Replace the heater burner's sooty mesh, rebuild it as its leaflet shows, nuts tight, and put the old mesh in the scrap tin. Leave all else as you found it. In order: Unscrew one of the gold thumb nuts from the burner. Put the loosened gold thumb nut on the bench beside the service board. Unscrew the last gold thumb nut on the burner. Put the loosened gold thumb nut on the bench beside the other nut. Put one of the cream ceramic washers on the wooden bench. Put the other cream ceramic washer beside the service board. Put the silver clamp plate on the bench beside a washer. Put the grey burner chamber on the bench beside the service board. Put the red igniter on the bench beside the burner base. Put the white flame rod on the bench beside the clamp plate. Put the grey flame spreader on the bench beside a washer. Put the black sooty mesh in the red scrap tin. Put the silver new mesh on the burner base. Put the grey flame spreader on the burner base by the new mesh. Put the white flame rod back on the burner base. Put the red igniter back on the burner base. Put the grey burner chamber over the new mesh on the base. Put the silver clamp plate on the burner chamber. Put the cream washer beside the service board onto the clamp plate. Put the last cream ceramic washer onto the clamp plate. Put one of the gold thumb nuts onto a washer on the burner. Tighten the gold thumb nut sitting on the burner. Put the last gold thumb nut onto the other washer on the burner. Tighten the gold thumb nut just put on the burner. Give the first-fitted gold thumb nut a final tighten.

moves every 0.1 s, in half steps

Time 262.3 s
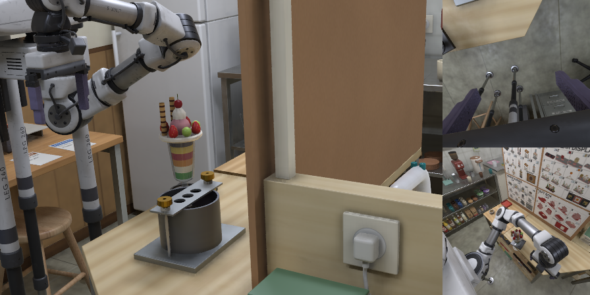C517 R422575557499600500448499415110e477548621

hold
R500496500
R500484500e500484500
R500468500e500468500
R500454500e500456500
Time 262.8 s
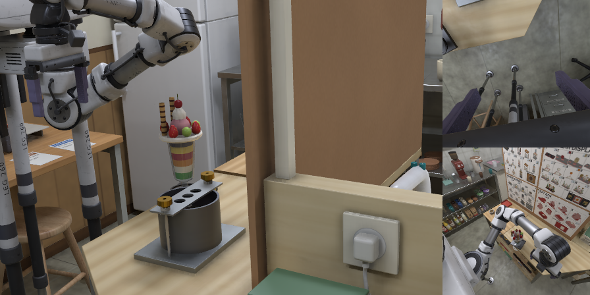C517 R422571557499600500448499415110e477545621

R500446500e497452500
R500450500e499454499
R500454500e500456500
R500458500e500456500
R500456500e500456500
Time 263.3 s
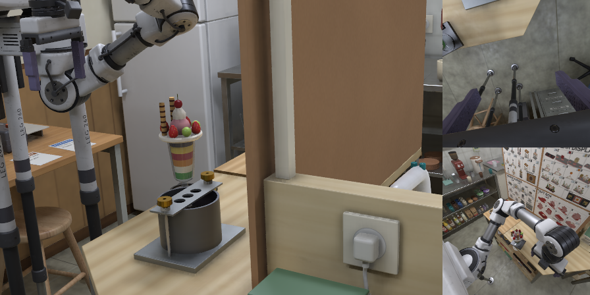C517 R422558557499600500448499415110e476533621

R500458500e500456500
R500458500e500456500
R500458500e500458500
R500464500e503462500
R500478500e504470501
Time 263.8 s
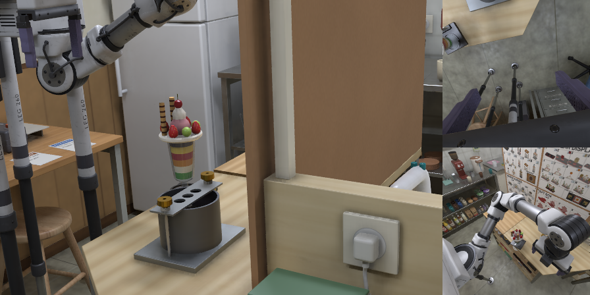C517 R422548557499600500448499415110e477522621

hold
hold
hold
hold
hold
E507502
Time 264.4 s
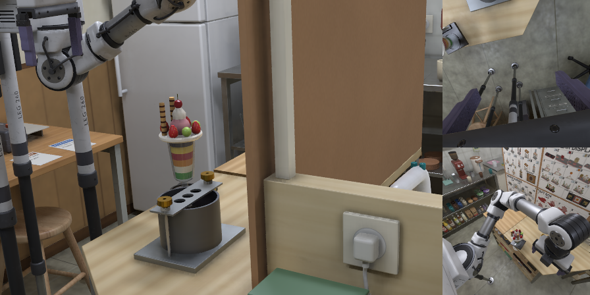C517 R422547557499600500448499415110e477520621

E529510
E560522
E587531
E596534
E582529
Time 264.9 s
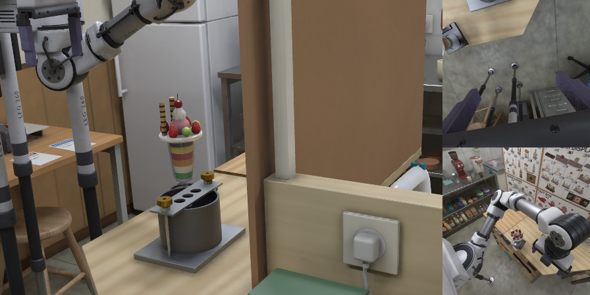C517 R422547557499600500448499415110e477520621

E552519
hold
hold
hold
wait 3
B501501501
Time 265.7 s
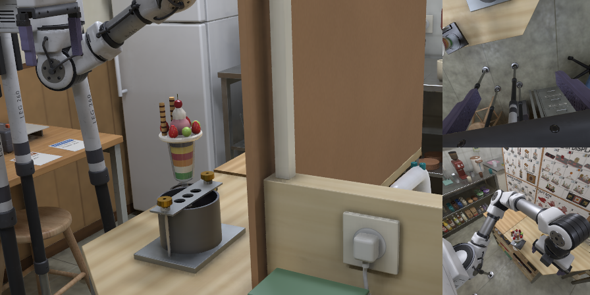C517 R422547557499600500448499415110e477520621

B506506503
B515513508
B525522514
B533530519
B538536522
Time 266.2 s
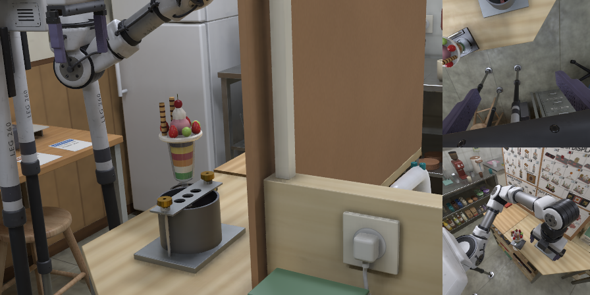C517 R438547561499600500451500413110e491520628

B541540523
B543541524
B542539524
B538535522
B532530519
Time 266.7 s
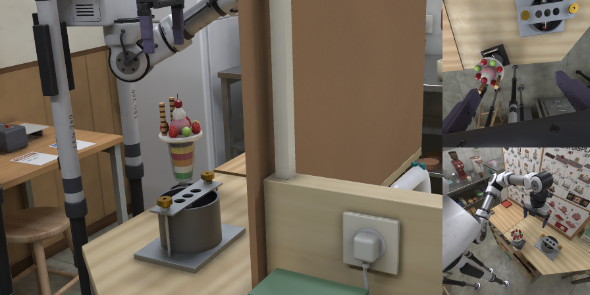C517 R476548576499600500459499409110e523520647

B525523514
B516515509
B507506504
hold
hold
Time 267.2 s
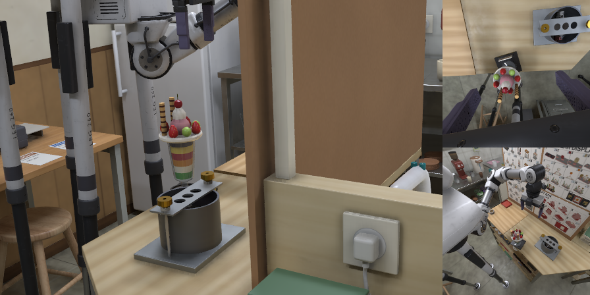C517 R489547582499600500461499408110e534520654

hold
hold
hold
hold
R501510492500508500460
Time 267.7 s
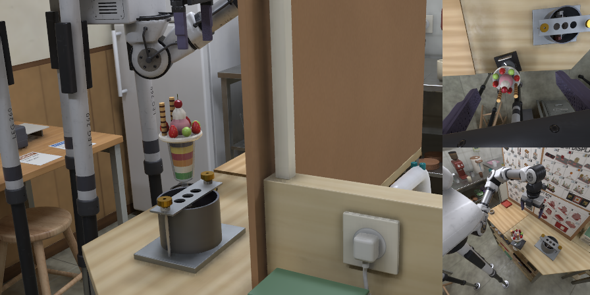C517 R488547582499600500461499408110e534520654

R501520486502516498460
R502534475502526498460
R500540469500534498460
R502546465500538500460
R504546465500538500460
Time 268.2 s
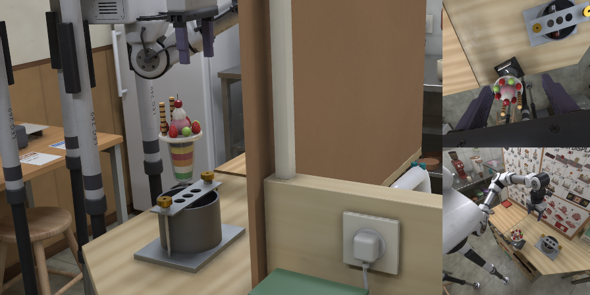C517 R489556576500600500441500420068e536527646

R504546465500538500500
R502546465500538500500
R502546465500538500500
R502546465500540500500e500520478
R504546465500538500500e497506484
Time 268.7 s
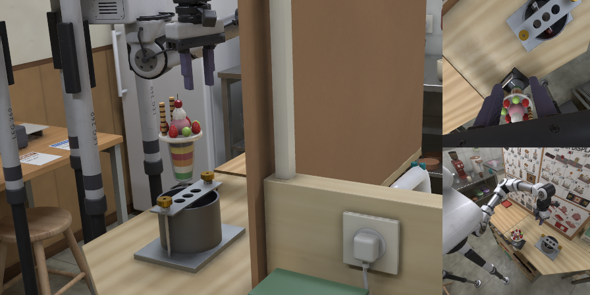C517 R490568566500600500417500445039e537536638

R504546465500538500500e497508482
R504546465500538500500
R504546465500538500500
R502546465500538500500
R502548467500538500500
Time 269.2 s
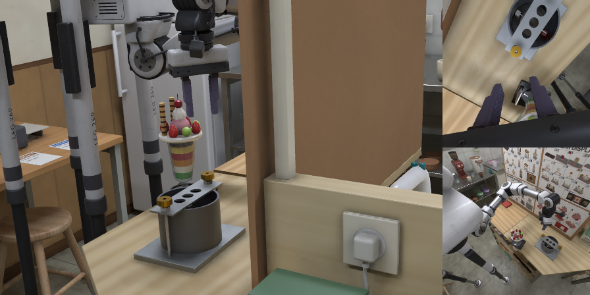C517 R491580557500600501403500476039e536541631

R503552471500532500500
R502556475498526500500
R499556486498516500500
R499548496
R500528500
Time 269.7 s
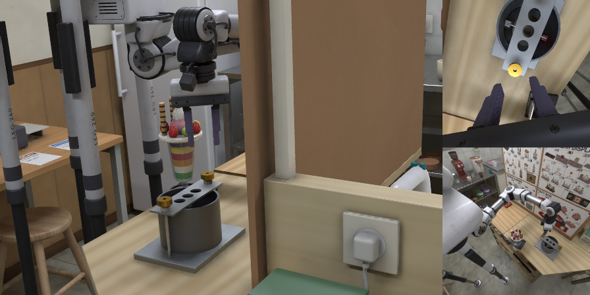C517 R491594552500600500400500496039e537550628

hold
hold
hold
R502522500
R504544499
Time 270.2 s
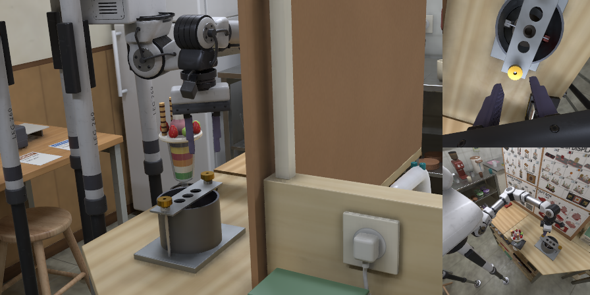C517 R491598552500600500400500496039e537551628

R504560499
R502558500
R500550500
R500536500
R500520500
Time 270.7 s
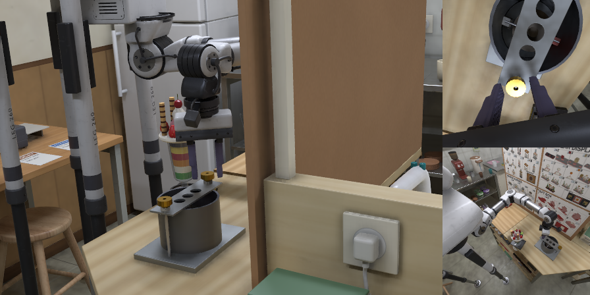C517 R492610552500600500400500495039e538557628

hold
hold
hold
R500500500500500500461
hold
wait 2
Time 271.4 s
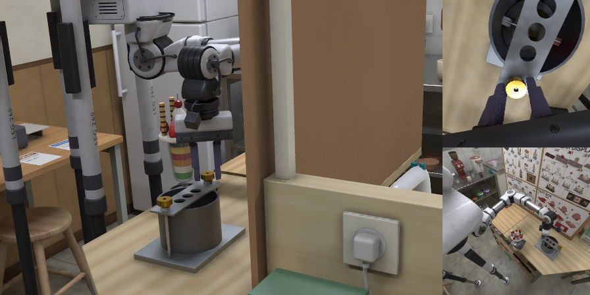C517 R492610552500600500400500495026e538558629

hold
hold
R500500500500476500500
R500500500500434500500
R500500500500402500500
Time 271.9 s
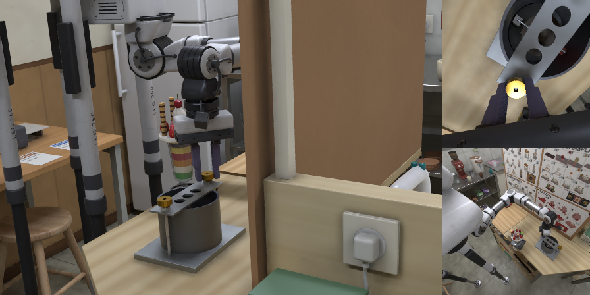C517 R492610552500600500403500475025e538557628

R500500500498390500500
R502500500498388500500
R502500500498388500500
R502500500500388500500
R502500500500388500500
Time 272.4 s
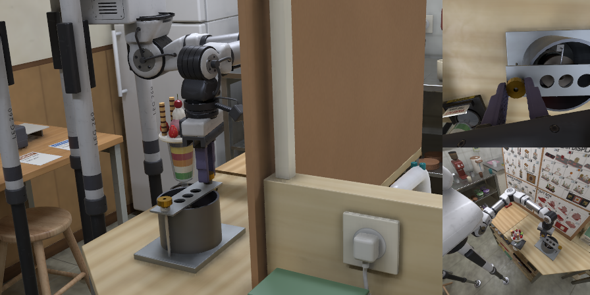C517 R491610552499600500477500403025e538554629

R502500502500390500500
R502500502500390500500e501492504
R502500502500388500500
R502500502500388498500
R503500504500388498500
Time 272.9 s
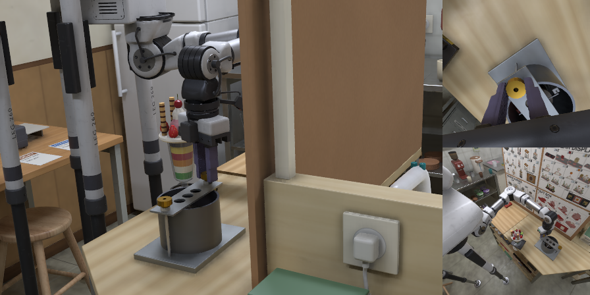C517 R491610551499600500569500428025e537551629

R503500504500388498500
R503498504500388500500
R503498504500390500500
R500500502500390500500
R500500502500388498500
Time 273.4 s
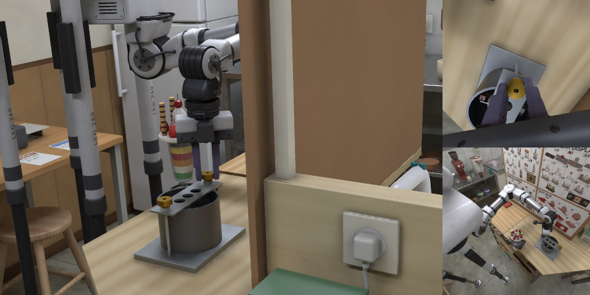C517 R492610551499600500598501519024e537546629

R500498502500388498500
R500498502500388500500
R500498502500390500500
R500498502500390500500
R500498502500388500500
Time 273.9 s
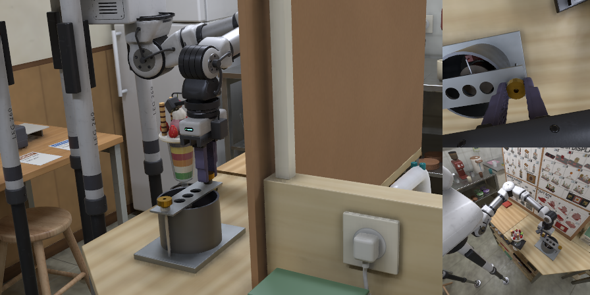C517 R492610551499600499537501593024e535539630

R500498502500388500500
R500498502500388500500e500498502
R500498502500390500500e504508501
R500498502500414500510
R500500502500454498509
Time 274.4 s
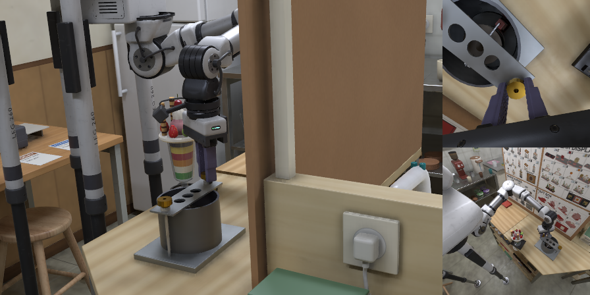C517 R492610551499600500452500588024e534537630

R500500502500512498500
R500500502500568500500
R500500502502604500500
R500500502502616500500e510532500
R500500500500618500500
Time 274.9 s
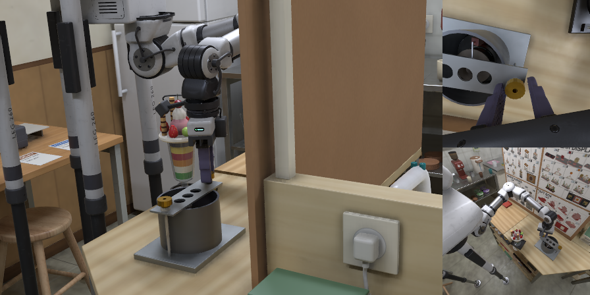C517 R492610552500600500521500598033e535541629

R500500500500618500500
R500498500500616500500
R500500498500616500500
R500502500502616500500
R500500500502616500500
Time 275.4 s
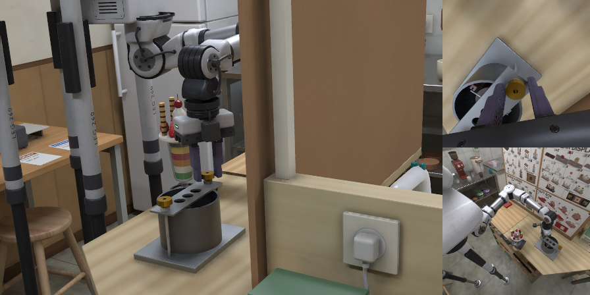C517 R492610552500600500595500531033e537547629

R500500500500616500500e504526497
R500500500500616502500
R498500500500616502500
R500500500500616500500
R500502500502618500500
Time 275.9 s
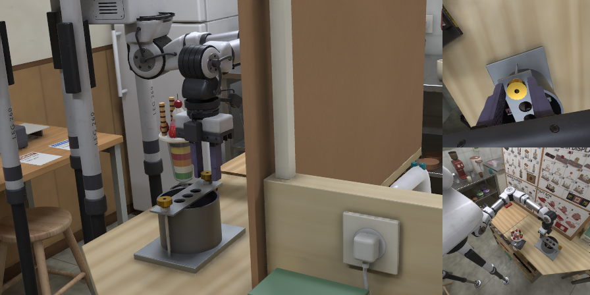C517 R492610552499600499575500433033e538552629

R500500500502618500500
R500500500500616500500
R500500500500616500500e502522498
R500500500500616500500
R500500500502616500500
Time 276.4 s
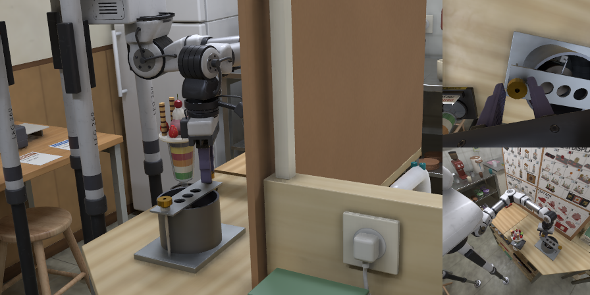C517 R492610552499600499480499402033e538556629

R500500500502616500500
R500500498500616500500
R500500500500616500500
R500500500502616500500
R500500500502616500500
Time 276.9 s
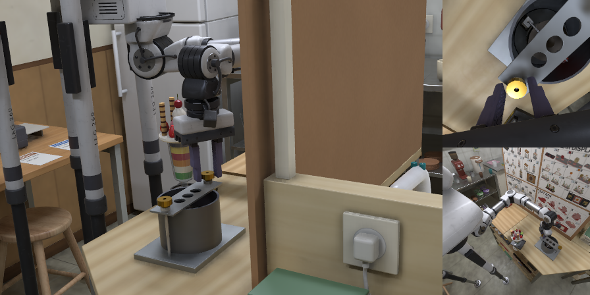C517 R492610552500600500405500468033e538558628

R500500500500616500500e499518496
R500500500500592500467
R500500500500550500500
R500500500500518500500
hold
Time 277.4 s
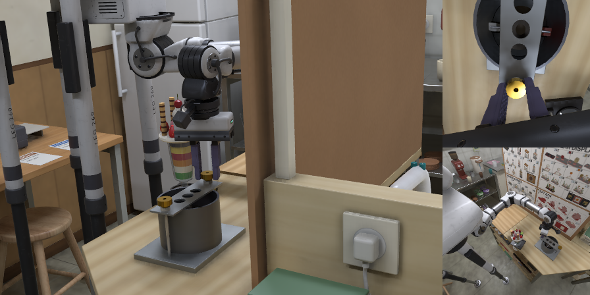C517 R492610552499600499402500522026e538561628

hold
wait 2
R500500500500452500500
R500500500500406500500
R500500500500384500500
R500500500500384500500
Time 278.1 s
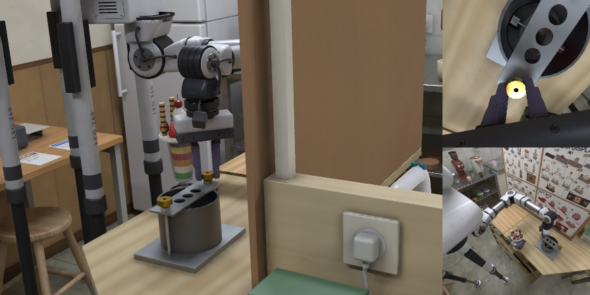C517 R492610552499600500405499470025e538559628

R500500500500384500500
R500500500500384500500
R502500502500382498500
R502500502498382498500
R502500502498384498500
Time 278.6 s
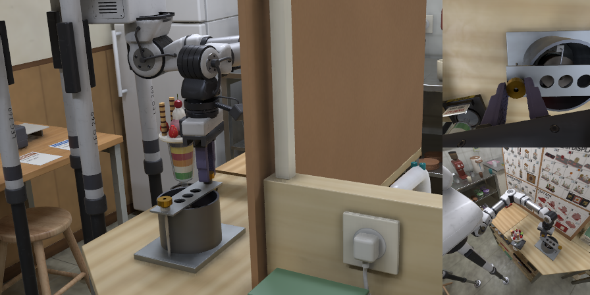C517 R492610552500600500479500402025e538556628

R502500502500384500500
R502500502500382500500
R502500502500382500500
R502500502500384500500
R502500502500384498500
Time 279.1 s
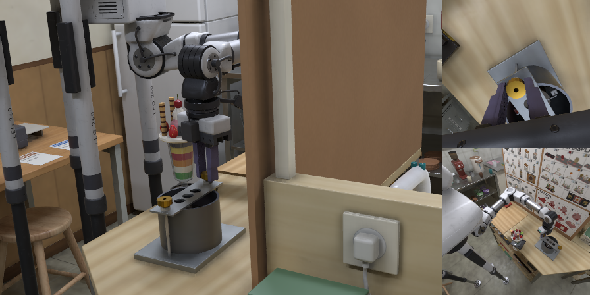C517 R492610551499600500574500432025e538552629

R501500504500382498500
R501500504500382498500e498488502
R501500504500384498500
R501500504500384500500
R501500504500384500500
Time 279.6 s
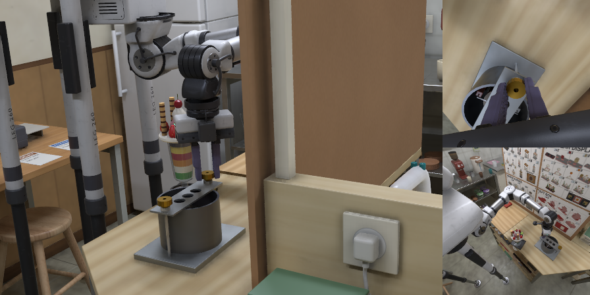C517 R492610551499600499598501520025e537548629

R501500504500382500500
R501500504500382500500
R500500502500384500500
R500500502500384500500
R500500502500384500500
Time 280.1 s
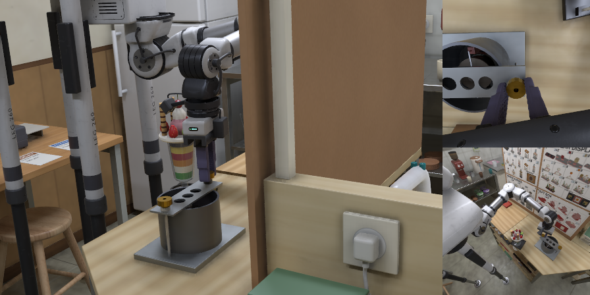C517 R492610551499600500522501598025e536542630

R500500502500384500500
R500500502500390500510
R500500502500428500508
hold
hold
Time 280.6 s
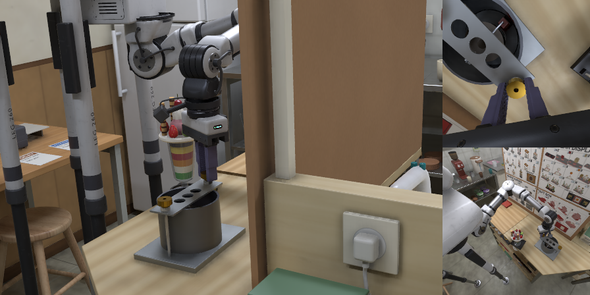C517 R492610552499600500450500587028e534537630

hold
hold
R500500500500508498500
R500500500500546500500
R500500500500588500500
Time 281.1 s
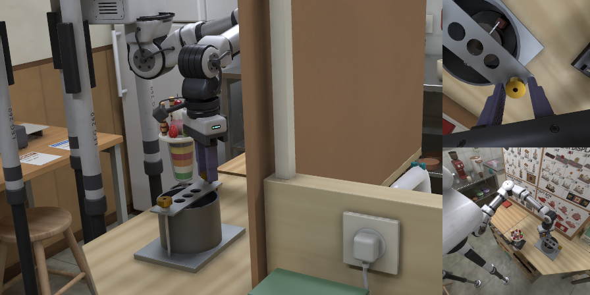C517 R492610552500600500462500593033e534538630

R500500500500610500500e510532498
R498500500500616500500
R500500500502618500500
R500500500502618500500
R500500498500616500500
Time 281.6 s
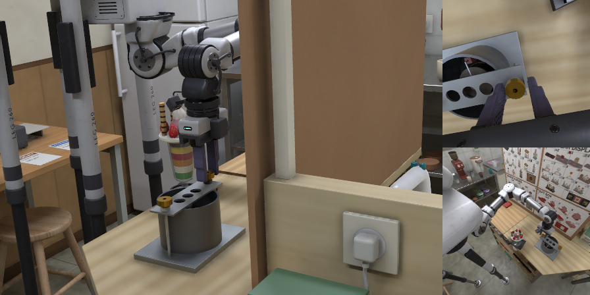C517 R492610552500600500559500580033e536544629

R500500500500616500500
R500500500500616500500
R500500500502616500500e503526495
R500500500502616500500
R498502500500616502500
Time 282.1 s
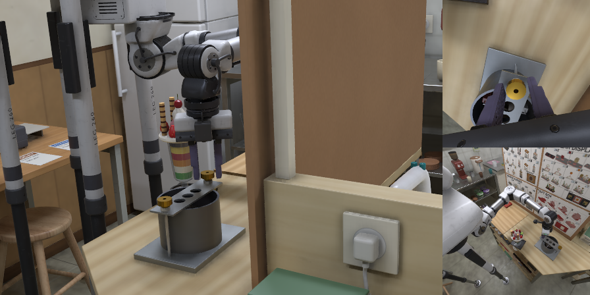C517 R492610552500600500599500490033e537550629

R500500500500616502500
R500500500500616500500
R500500500500616500500
R500500500502616500500
R500500500502616500500
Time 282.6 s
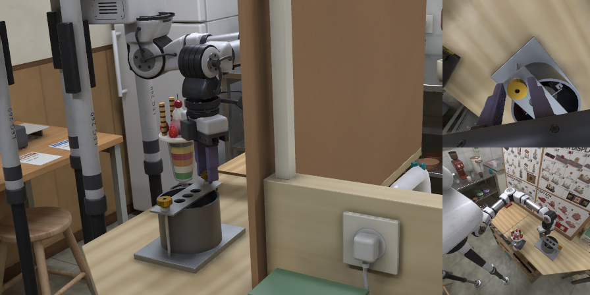C517 R492610552499600500541500409033e538554629

R500500498500616500500e502520498
R500502500500616500500
R500500500502616500500
R500500500502618500500
R500500500500618500500
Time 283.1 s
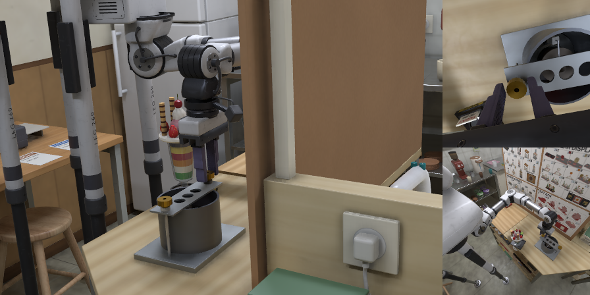C517 R492610552500600500442500419033e538557628

R500500500500616500500
R500500500500616500500e499518496
R500500500502616500500
R500502500502610500467
R500500500500572500500
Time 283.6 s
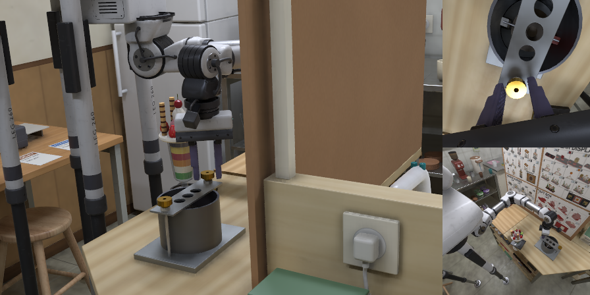C517 R492610552500600500400500508033e538560628

R500500500500530500500
R500500500500506500500
hold
hold
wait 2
R500500500500454500500
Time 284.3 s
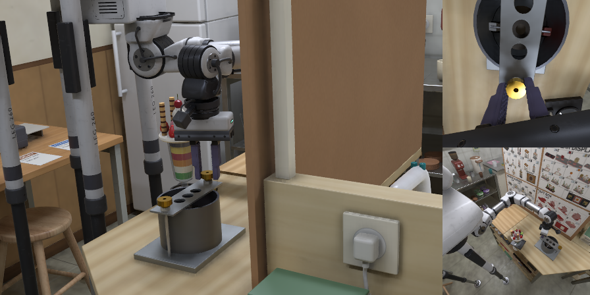C517 R492610552499600500402500519026e538561628

R500500500500408500500
R500500500500384500500
R500500500500384500500
R500500500500384500500
R500500500500384498500
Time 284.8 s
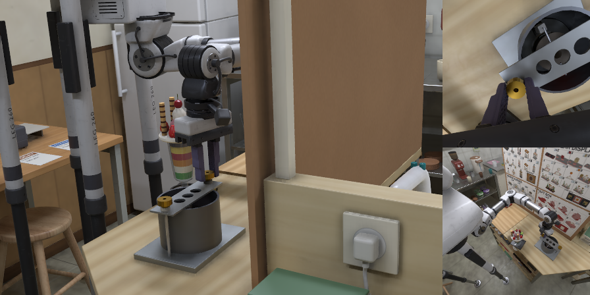C517 R492610552499600500432499426026e538558628

R502500500500382498500
R502500502498382498500
R502500502498382500500e501494504
R502500502500384500500
R502500502500384500500
